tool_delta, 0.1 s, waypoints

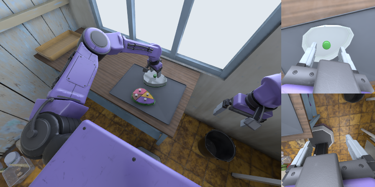R 363 438 162, 0 100 0, 88 0 -47, 94. L 107 603 558, 17 98 13, 60 0 -80, 62. Camera 706, 0 85 53, 100 0 0

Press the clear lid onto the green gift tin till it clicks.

R500500499 L500500501500501501500
